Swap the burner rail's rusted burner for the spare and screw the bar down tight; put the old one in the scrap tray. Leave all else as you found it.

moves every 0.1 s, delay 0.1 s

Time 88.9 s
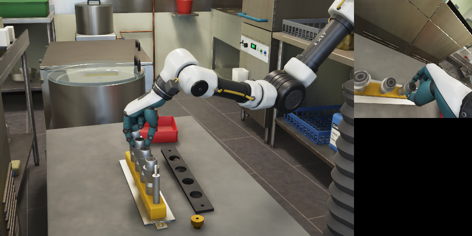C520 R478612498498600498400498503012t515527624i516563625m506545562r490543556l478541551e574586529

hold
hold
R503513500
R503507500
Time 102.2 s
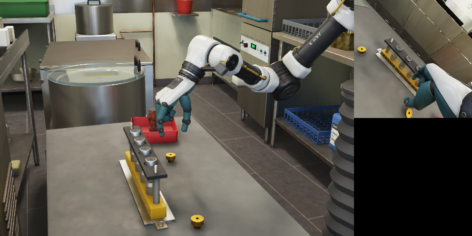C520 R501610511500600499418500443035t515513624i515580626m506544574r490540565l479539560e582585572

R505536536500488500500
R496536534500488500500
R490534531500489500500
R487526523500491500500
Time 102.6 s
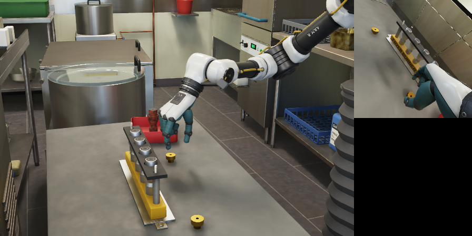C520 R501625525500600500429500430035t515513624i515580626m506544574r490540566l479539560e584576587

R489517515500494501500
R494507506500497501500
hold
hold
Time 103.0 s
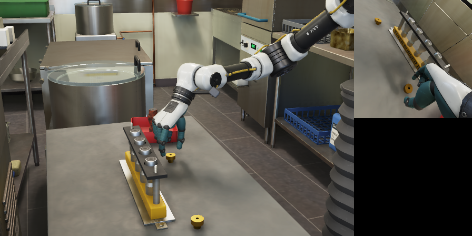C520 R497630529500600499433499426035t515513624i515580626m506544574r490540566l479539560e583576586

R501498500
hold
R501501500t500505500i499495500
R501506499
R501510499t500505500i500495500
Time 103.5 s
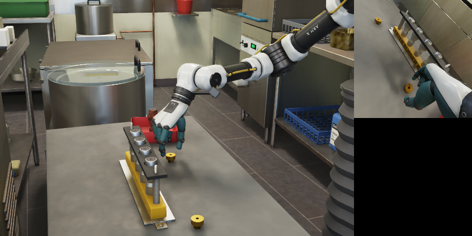C520 R497631530500600499433500426030t515516624i515577626m506544574r490540566l479539560e583576586

R501510498t500504500i500494500
R501508499t500504500i500494500
Rt500504500i500494500
Rt500504500i500494500
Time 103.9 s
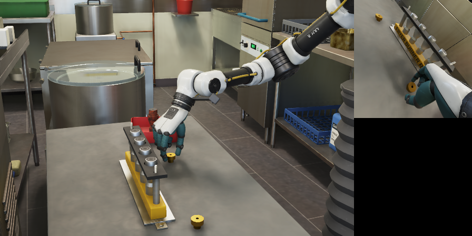C520 R497635530500600500433500426022t515521624i515571626m506544574r490540566l479539560e584579584

Rt500504500i500494500
Rt500504500i500494500
Rt500505500i500494500
Rt500505500i501493500
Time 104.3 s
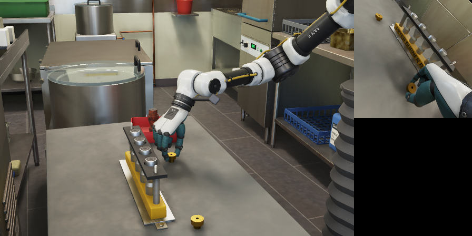C520 R497635530500600499433499426015t515524625i515565626m506544574r490540566l479539560e584579584

Rt500504499i500495498
Rt500509498i501491497m500500498r500500498l500500498
Rt501514496i502487495m500500497r500500497l501500497
hold
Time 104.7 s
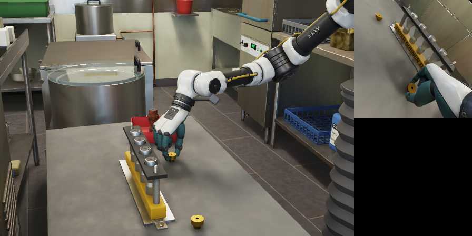C520 R497635530500600499433499426014t515525624i515563625m506544572r490540564l479539558e584579584

Rt501515496i502486496m500500497r500500497l501501497
Rm500500497r500500497
R500498499t501514497m500500497l500500498
R499498499m500500497r500500497l500500498
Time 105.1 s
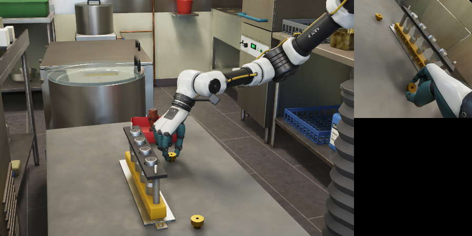C520 R497635530500600499433499426013t515526624i515563626m506544569r490540561l479540555e584579584

hold
Rm500500497r500501497l500501498
hold
Rm500500497l500501498
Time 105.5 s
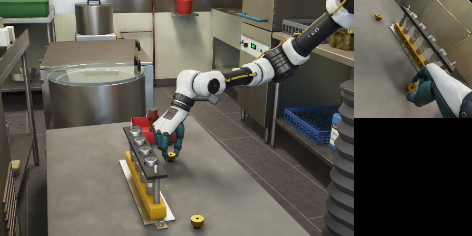C520 R497635529500600499433499426013t515526624i515563626m506544566r490541558l478540553e584579583

R501497499
R501492499m500501498r500501499
R501484499500499500500
R499471499500495500500
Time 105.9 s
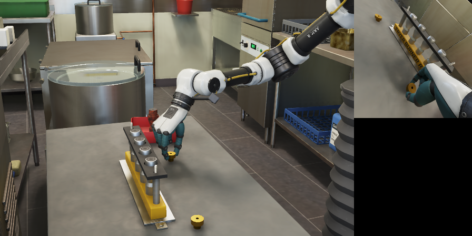C520 R497633529500600499433499426014t515526624i515563626m506545563r490542557l478541552e583577585

R497461499501490500500r499501499l500501499
R490453497500485500500
R484451496500482500500
R476451494500481500500
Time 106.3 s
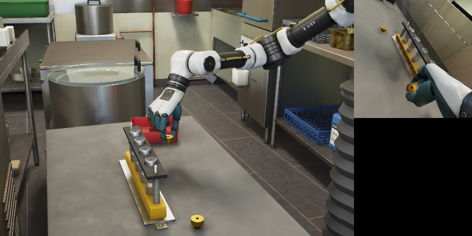C520 R493616529500600500448500415014t515526624i515563626m506545563r490543556l478542551e575567587

R472456493500482500500
R469461492500482500500
R468466492500483500500
R470473492500485500500
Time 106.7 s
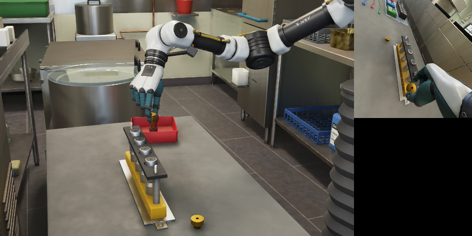C520 R480600526500600500471500404014t515526624i515563626m506545563r490543556l478542551e561565570

R472480492500487500500
R477489493501490500500
R486502495501493500500
R494511498501496501500
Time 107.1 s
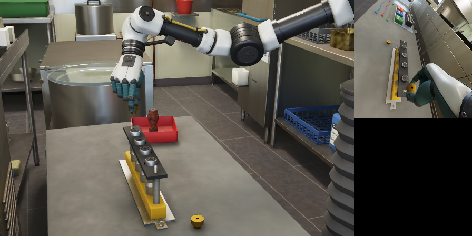C520 R471597523501600500486500401014t515526624i515563626m506545563r490543556l478542551e550556550

R500514500500498501500
R502510501
hold
hold
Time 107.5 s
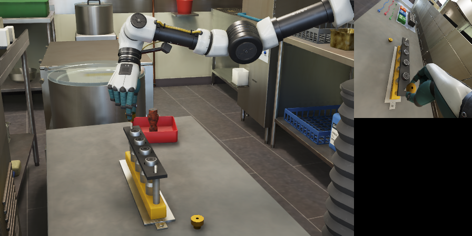C520 R470602523500600500488500401014t515526624i515563626m506545563r490543556l478542551e549556548

hold
hold
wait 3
R503497500
R504497500
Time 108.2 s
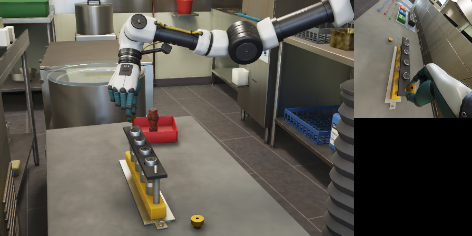C520 R470602523500600500488500401014t515526624i515563626m506545563r490543556l478542551e549556548

hold
hold
hold
R502499500
R503500499
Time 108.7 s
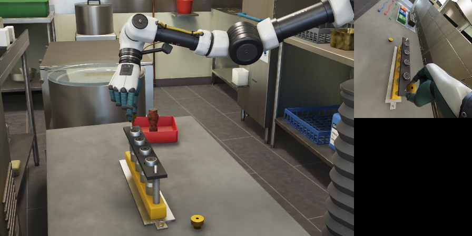C520 R470602523500600500488500401014t515526624i515563626m506545563r490543556l478542551e550556549

R503502498
R503503499
R502504500
R503505500
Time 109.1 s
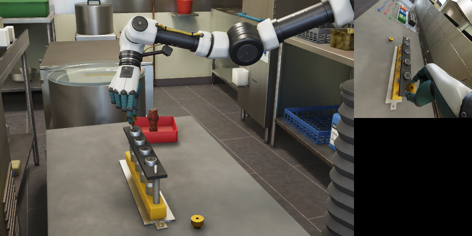C520 R470604523500600500488500401014t515526624i515563626m506545563r490543556l478542551e550557548

R503505499
R503504499
R502502500
hold
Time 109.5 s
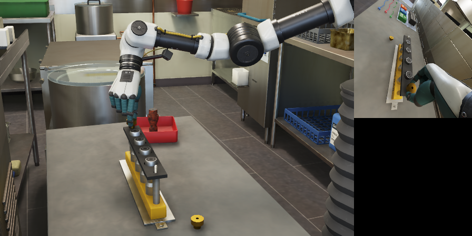C520 R470606523500600500488500401014t515526624i515563626m506545563r490543556l478542551e550557548

R503499500
hold
hold
R502499500500512500500t501515496i503485495
R502499500501524500500
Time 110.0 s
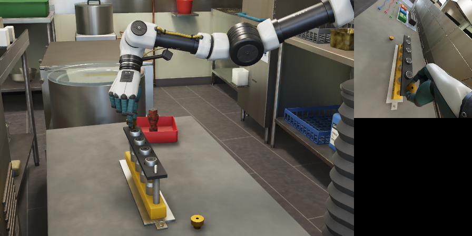C520 R470606523500600500486500401014t515526624i515563626m506545563r490543556l478542551e551559549

R502499500500530500500
R502499500500532500500
R502499500500537500500
R502499500500543500500
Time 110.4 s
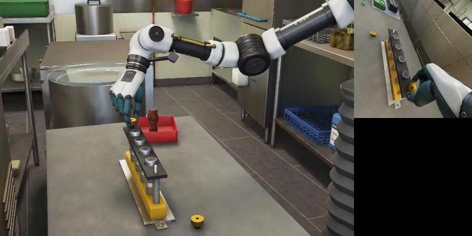C520 R470606523500600500447500415013t514526624i516563626m506545563r490543556l478542551e560570559

R501499500500547501500
R501500500500549501500
R501499500500551500500
R501499501500554500500
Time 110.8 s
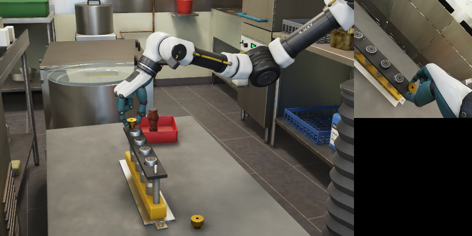C520 R470606523500600500406500465013t514527624i516564626m506545563r490543556l478542551e567579556

R502499500501547500500
R502499500501527500500t503514496i501484495
hold
hold
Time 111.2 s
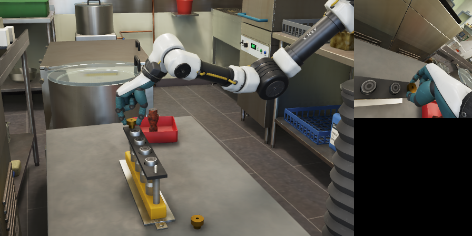C520 R470606523500600500401500516013t515526624i515564626m506545563r490543556l478542551e567581545

hold
R498498501t501511497i502487496
R492497501t500504499i501495499
R488497495500496500500t499500500i500502500
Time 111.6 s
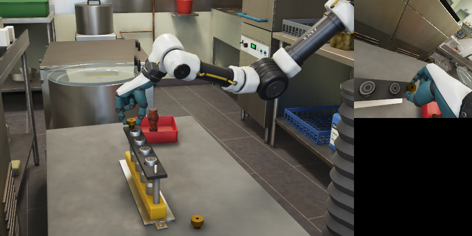C520 R469606523500600500401500516014t516525624i515562625m506545563r490543556l478542551e566580544

R484497488500492501500t499500500i499506501
R480498490500490501500t500501499i499509500
R479498497500489501500t499499499i500511500m500501503r500498503l500499501
R484497507500489501500t498498499i500508500m500499507r500498506l501498505
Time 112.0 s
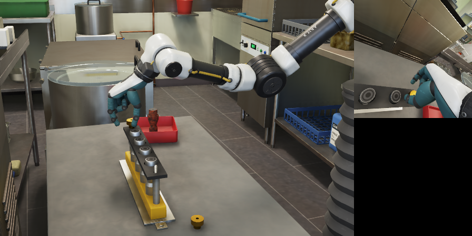C520 R463606519501600500400501505023t518518625i515568625m506545563r490543556l478542551e562576539

R491496515500489501500t496498499m500500506r500499505l501498504
R501497519500489501500t494499500m500500506r500500503l501499506
R511498519501489500500t491496501m500499505r500500502
R520500511501489500500t490491501r500500502l500499504
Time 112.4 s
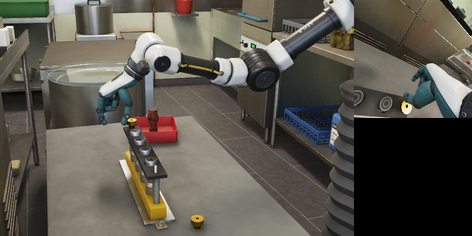C520 R459606524500600499400500491019t520526623i515574626m506545571r490541561l479540557e561574547

R524500500500489500500t493486502m500500502r500500502l500500502
R520499487499489500500t498489501m500500501r500500502
R512497479500489500500t501495501r500500502l501500501
R502498477500489500500t504504500r500500502
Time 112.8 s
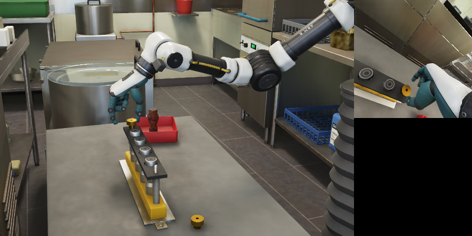C520 R467606524500600500403500476031t510513625i515574626m506544574r490541564l478539559e565578552

R493498479500489500500t504506500
R486498488500490500500t503507500
R483498496500490501500t502509499
R485498507500490501500t499508499
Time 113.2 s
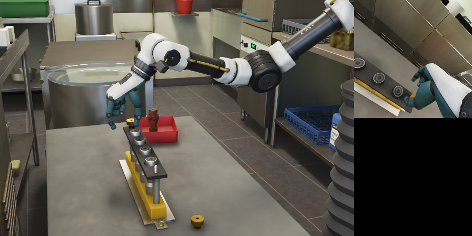C520 R464606516501600500408501462029t517515625i515574626m506544574r490541566l479539560e560574545

R491498516500490501500t497506499
R501498520500489500500t495502500
R510499519500489500500t495498500
R519499511500489500500t495493501
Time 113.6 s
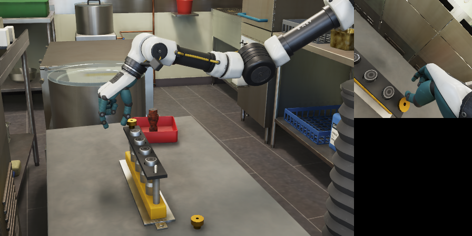C520 R460606521500600500414500448016t516529623i515574626m506544574r490541566l479539560e558571550

R524500502500490500500t498490501
R523499490500490500500t501490501
R518499481500490500500t505492501
R508498476500489500500t507497501
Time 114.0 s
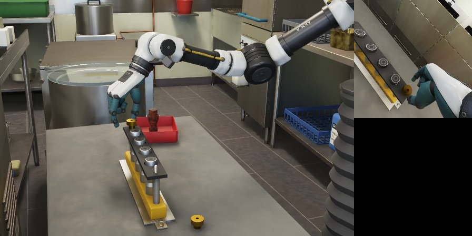C520 R468606521500600500423500437028t509517624i515574626m506544574r490541566l479539560e562573556

R498498477500489500500t507502501
R487498485500490499500t505505500
R482499495500490499500t502506500
R484498507500490500500t499505500
